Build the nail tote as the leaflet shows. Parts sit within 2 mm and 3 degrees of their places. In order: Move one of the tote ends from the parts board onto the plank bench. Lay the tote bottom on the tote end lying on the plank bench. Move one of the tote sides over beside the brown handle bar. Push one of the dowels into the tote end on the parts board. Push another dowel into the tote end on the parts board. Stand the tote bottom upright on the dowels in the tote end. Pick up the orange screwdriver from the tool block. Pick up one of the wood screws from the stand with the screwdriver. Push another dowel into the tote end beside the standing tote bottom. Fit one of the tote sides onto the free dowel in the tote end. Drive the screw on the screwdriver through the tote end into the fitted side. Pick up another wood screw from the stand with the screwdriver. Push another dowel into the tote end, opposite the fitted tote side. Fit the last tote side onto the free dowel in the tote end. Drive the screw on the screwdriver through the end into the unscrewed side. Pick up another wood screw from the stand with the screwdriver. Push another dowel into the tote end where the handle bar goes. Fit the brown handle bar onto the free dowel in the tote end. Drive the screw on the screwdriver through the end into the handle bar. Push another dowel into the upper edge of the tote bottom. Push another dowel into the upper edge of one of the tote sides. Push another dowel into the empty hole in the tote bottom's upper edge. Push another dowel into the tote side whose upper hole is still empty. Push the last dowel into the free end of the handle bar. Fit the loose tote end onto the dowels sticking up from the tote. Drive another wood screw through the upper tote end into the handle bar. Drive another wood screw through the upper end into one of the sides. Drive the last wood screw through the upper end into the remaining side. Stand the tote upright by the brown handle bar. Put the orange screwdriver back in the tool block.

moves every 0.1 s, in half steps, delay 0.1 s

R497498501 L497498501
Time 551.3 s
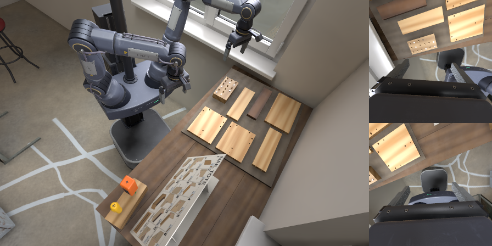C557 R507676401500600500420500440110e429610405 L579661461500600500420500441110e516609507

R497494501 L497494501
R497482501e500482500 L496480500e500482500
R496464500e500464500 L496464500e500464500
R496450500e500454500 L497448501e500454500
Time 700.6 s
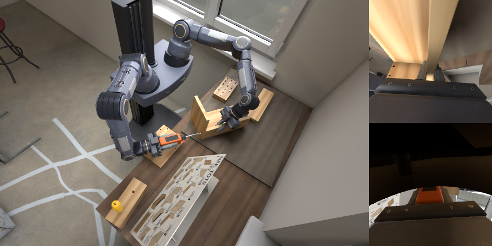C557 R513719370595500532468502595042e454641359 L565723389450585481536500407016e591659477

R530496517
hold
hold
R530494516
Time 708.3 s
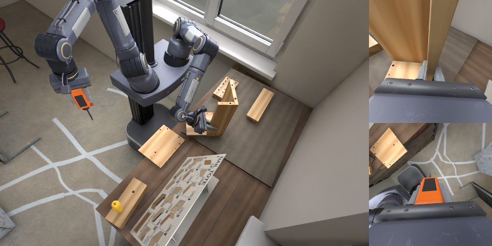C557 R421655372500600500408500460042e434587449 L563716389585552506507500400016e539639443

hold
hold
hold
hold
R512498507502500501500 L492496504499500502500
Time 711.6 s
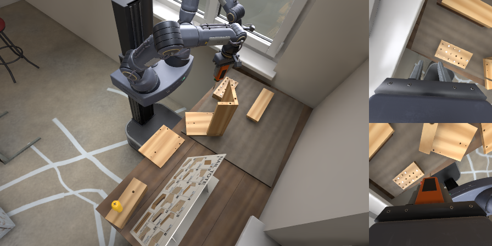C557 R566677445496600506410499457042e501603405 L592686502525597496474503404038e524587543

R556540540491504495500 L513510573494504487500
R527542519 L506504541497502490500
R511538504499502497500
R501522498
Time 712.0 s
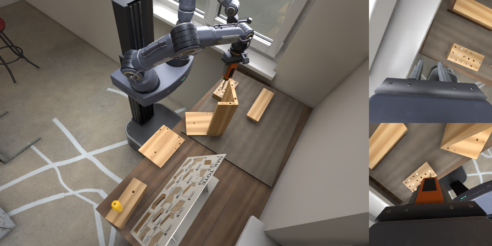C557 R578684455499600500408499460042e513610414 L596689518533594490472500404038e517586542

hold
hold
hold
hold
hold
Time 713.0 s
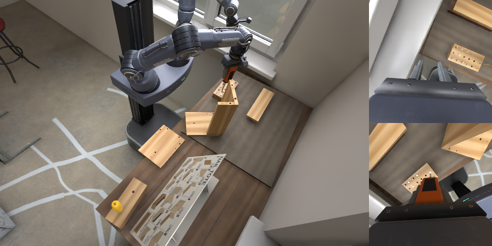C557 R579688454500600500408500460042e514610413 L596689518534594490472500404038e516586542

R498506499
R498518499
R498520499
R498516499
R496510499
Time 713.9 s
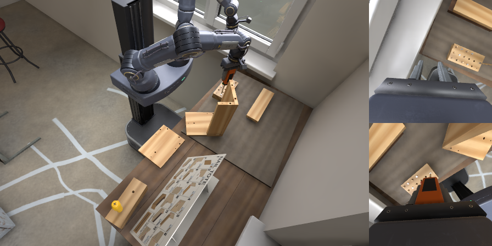C557 R579692454500600500408500461042e515612414 L596689518534594490472500404038e516586542

hold
R498502499
R496498499
hold
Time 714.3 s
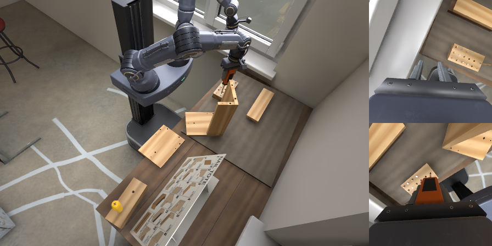C557 R579692454500600500408500460042e516612413 L596689518534594490472500404038e517586542

hold
hold
R498496499
R498492499
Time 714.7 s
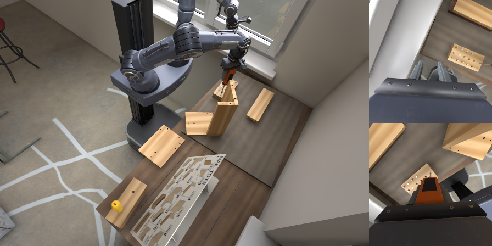C557 R579692454500600500408500461042e515612413 L596689518534594490472500404038e516586542

R497482501
R497470501
R497454501e492492497
R496446499
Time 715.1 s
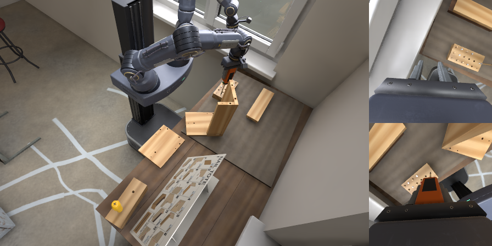C557 R579690454500600500408500461042e515611414 L596689518534594490472500404038e516586542

R496444499
R497450501
R497470501
hold
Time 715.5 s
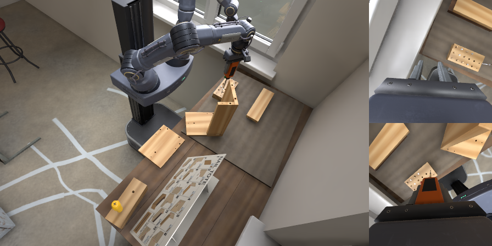C557 R579679454500600500408500460042e512608414 L596689518534594490472500404038e516586542

hold
hold
hold
R478494490 L497506484500502500481
R457490478 L499516463
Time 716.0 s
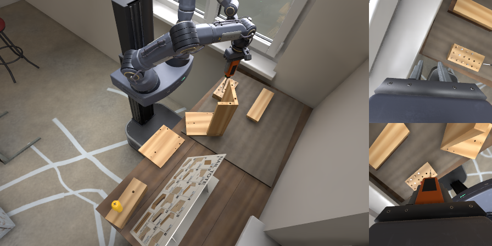C557 R579678454500600500408500461042e512608414 L596689518534594490472500404038e516586542

R425484461 L499532434
R403482451 L498542414500502500500
R390480444e397458455 L500546402
R389480444e389462461 L501548400499502502500
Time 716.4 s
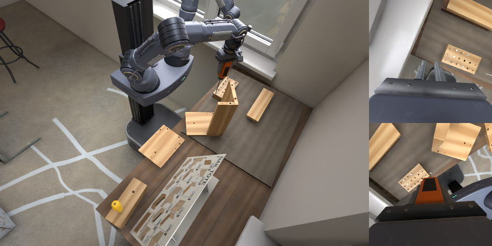C557 R566676447500600500408500461042e500601408 L596695506533594490471500404019e528587542

R387480443e379464474 L501548398
R386480445e374466489 L501548398500502500500
R382480444 L501550398
R385480442 L501550406498502499500
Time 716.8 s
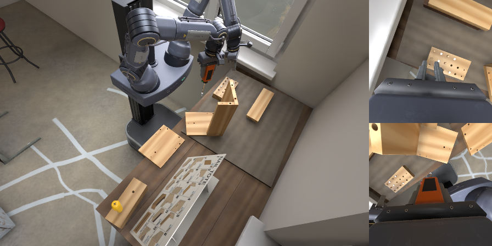C557 R543673435500600500408500461042e475594402 L597705485532594490469500405019e554594540

R387480443 L499552427
R385478442 L499552451
R384480444 L500542477
R384480444 L498530493
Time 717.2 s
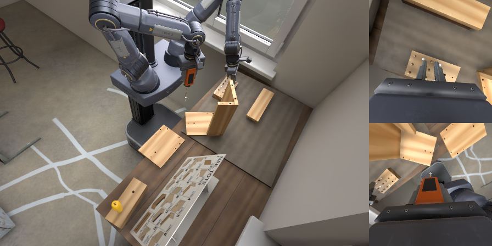C557 R520669423500600500408500461042e446588411 L597716469532594489468500405019e572603527

R386478445 L497516501
R387478443
R389480444
R385480442
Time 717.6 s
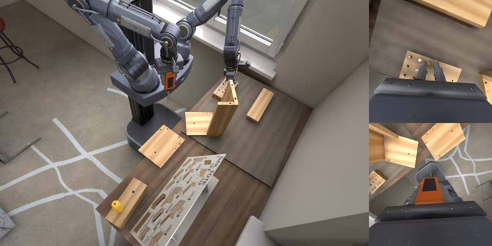C557 R497666412500600500408500461042e424590434 L597721468532594489468500405019e575606525

R387480443
R385480442
R387480443
R387480443
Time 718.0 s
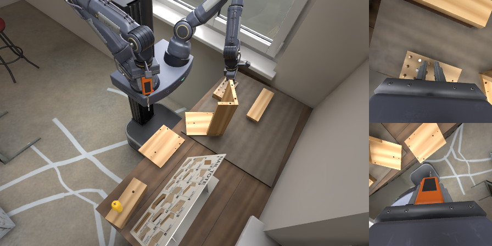C557 R474663400501600500408501461042e414596450 L597721468532594489468499405019e575606525

R386478440
R385478442
R387480443
R385480442
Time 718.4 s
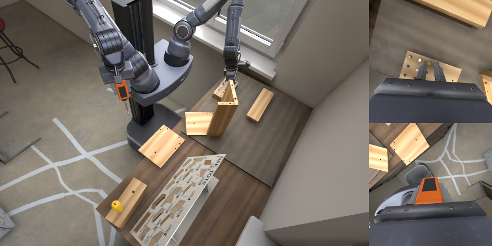C557 R451659388501600500408501461042e412598456 L597721468532594489468499405019e575606525

R387480443
R390480444e500494472
R414484455
R441488470
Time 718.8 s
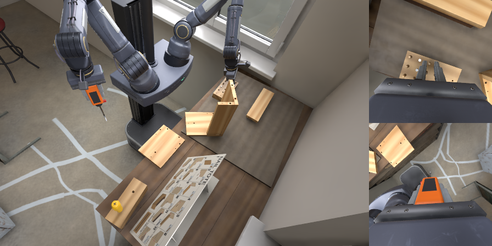C557 R431656378501600500408501461042e412598453 L597721468532594489468500405019e575606525

R470490484
R487494495
hold
hold
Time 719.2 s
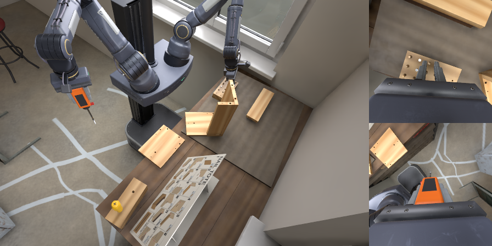C557 R421654373500600500408500460042e412597451 L597721468532594489468500405019e575606525

hold
hold
R501496503 L503500503
hold
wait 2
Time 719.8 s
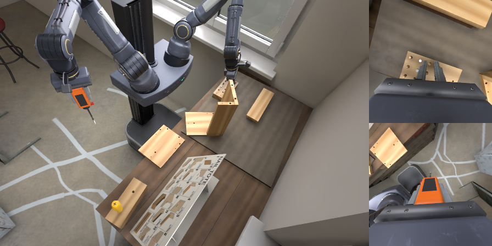C557 R421654373500600500408500461042e412597451 L598721468532594489468500405019e575606525

L499504502
L501512503
L501518503
L499520502
L499518502
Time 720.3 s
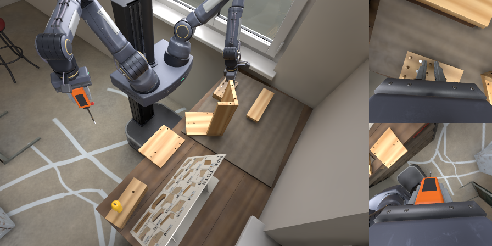C557 R421654373500600500408500461042e412597451 L598723468532594489468500405019e577607524

L499514502
hold
hold
hold
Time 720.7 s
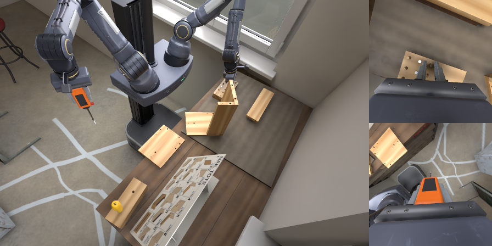C557 R421654373500600500408500461042e412597451 L598726468532594489468500405019e579609523

L500498500501500498481
hold
hold
hold
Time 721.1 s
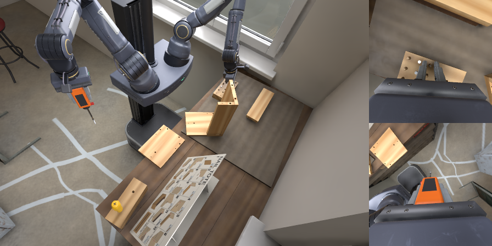C557 R421654373500600500408500461042e412597451 L598726468533594489468500405019e579609522

hold
hold
L499500502
hold
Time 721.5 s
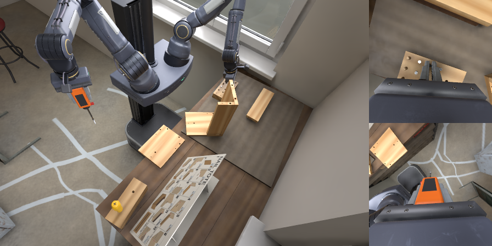C557 R421654373500600500408500461042e412597451 L598726468533594489468500405006e579609522

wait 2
L499492502
L497482501
L496464499
L489450496502500501500
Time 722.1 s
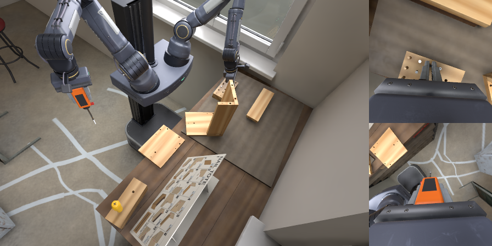C557 R421654373500600500408500461042e412597451 L598724468533594489468500405006e577608523

L468438482505500498500
L444438466508500495500
L425450449509498493500
L414466438510498495500e498498437
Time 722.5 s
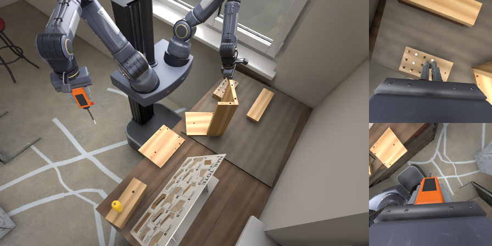C557 R421654373500600500408500461042e412597451 L590712463535593493468505405006e570601523

L405486428508500496500e506512415
L409506424505504498500e510524399
L419524414501506498500e509532388
L433532409496506500500e508540392
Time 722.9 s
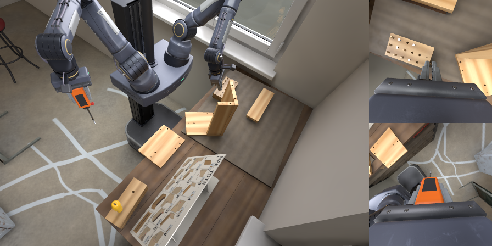C557 R421654373500600500408500461042e412597451 L571710448538593498468511406006e570603507

L461538403492502505500e510546410
L488542400488500508500e514552426
L509546418488498508500e518550447
L516544444489496507500e518544462
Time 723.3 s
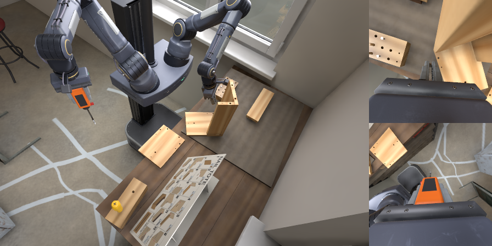C557 R421655373500600500408500461042e412597451 L564717430535593493466506406006e573612487

L512536473
L507526492
L501514503
hold
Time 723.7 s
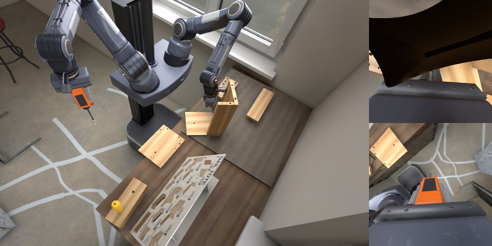C557 R421654373500600500408500461042e412597451 L567725422533594490468501405006e575619481

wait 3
L501502503
L504506501
L504508501
L501508503
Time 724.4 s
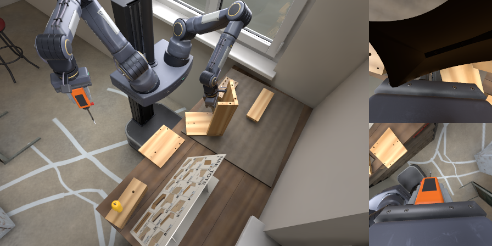C557 R421654373500600500408500461042e412597451 L567726422533594490468501405006e575619480

L499506502
L499506502
hold
hold
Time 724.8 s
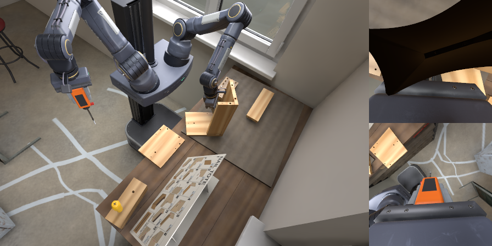C557 R421654373500600500408500461042e412597451 L567728422532594489468500405006e576620480

hold
hold
hold
hold
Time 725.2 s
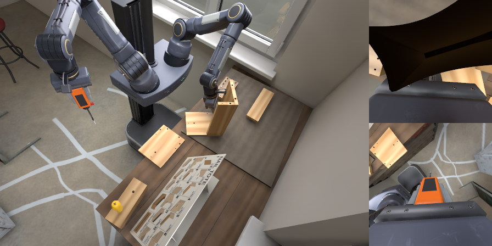C557 R421654373500600500408500461042e412597451 L567728422532594489468500405006e576620479

L499506502
L499512502
hold
L501506503500500500512
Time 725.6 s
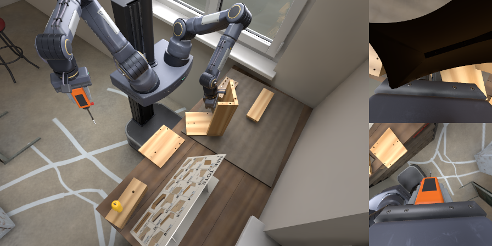C557 R421654373500600500408500461042e412597451 L567729422533594489468501405006e576621479

hold
hold
R501496503
L499496502
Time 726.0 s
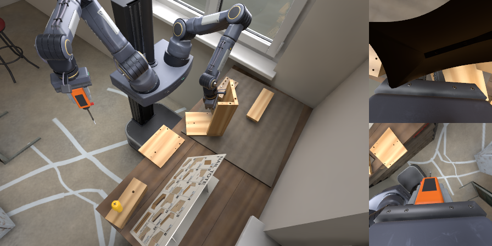C557 R421655373500600500408500461042e412597451 L567730422533594490468501405018e576621479

L499484502
L501474503
L505474508
L512484515
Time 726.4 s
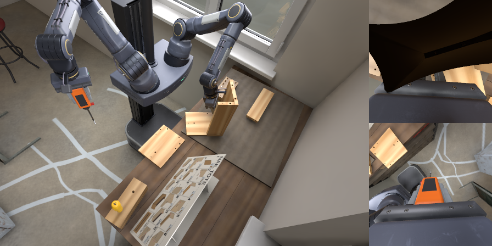C557 R421654373500600500408500461042e412597451 L567727422533594490468501405018e575620480

L513494518
L512504515
L507514509
L504522506
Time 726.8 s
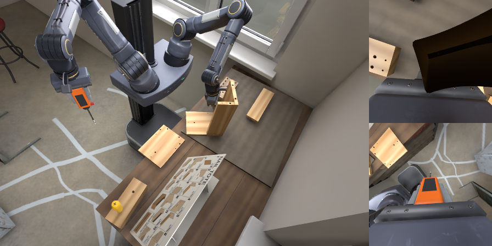C557 R421654373500600500408500461042e412597451 L569725424533594489468501405018e576618483

L503524503
L503526503
L503524503
hold
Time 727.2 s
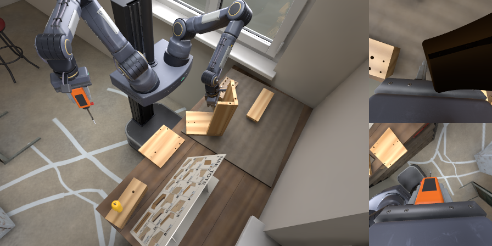C557 R421654373500600500408500461042e412597451 L569728425533594489468500405018e576619482

hold
L502508505
L499496504
L499486504
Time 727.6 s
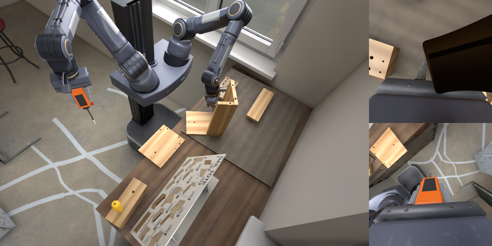C557 R421655373500600500408500461042e412597451 L569728425533594488468500405019e576619482

L496474505e499490515
L492460516
L488452532502498501500
L485456552501494503500
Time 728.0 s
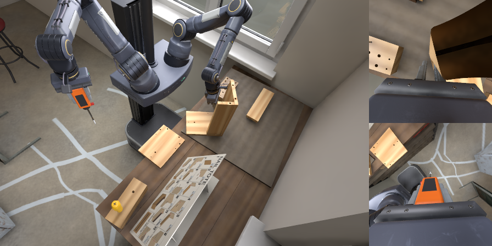C557 R421655373500600500408500461042e413597451 L569723426533594490468501405018e576617485

L484468571500490504500
L494476579502486507500
L508480577503482510500
L530484569503476516500
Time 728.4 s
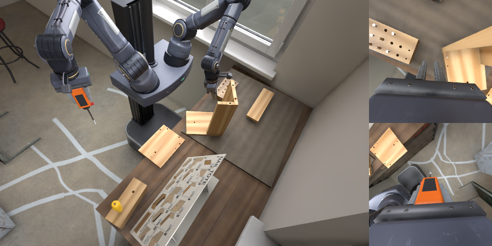C557 R421654373500600500408500461042e413597451 L566716438531595492474500403018e573608496

L548486554501470520500e515494574
L566490535500466523500
L571494520500466523500
L578496508499464525500
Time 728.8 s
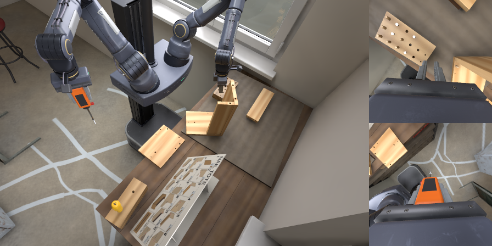C557 R421654373500600500408500461042e413597451 L577713450517599499497499400018e576606511

L578496501497466525500
L580498498495466524500
L577500494496466522540
L577500492494464523540e538546512
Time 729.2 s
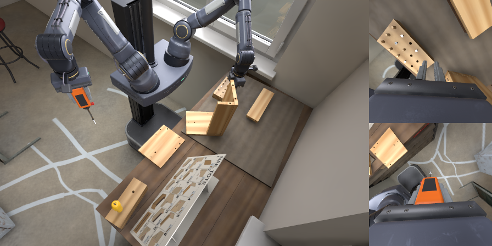C557 R421654373500600500408500461042e412597451 L593712450499600498522499402018e581612517

L574500491492466523540e536548513
L573500493490466522540e534548513
L572500490488464521540
L572502490486464520540
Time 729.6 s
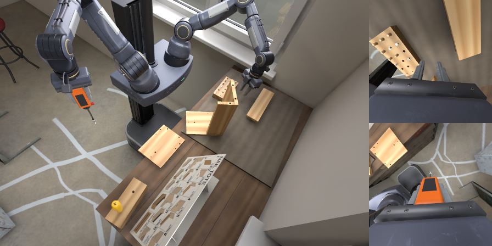C557 R421654373500600500408500461042e412597451 L609712448484598491546499411038e589622519

L574504489485464522540
L574504489484466520529
L576504485485464518500
L578506486486464516500
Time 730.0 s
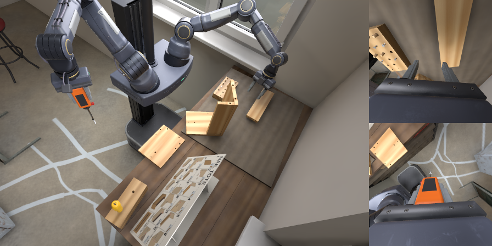C557 R421654373500600500408500461042e412597451 L625713445474593475567499426068e595632519

L575508487486468516500
L563520491488474510500
L543532494491482507500
L520534497495490502500
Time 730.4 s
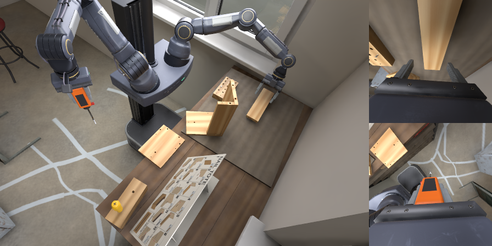C557 R421654373500600500408500461042e412597451 L639717443471587461581501441087e599644516

L506530500e506526502
L499518502
L497506501
hold
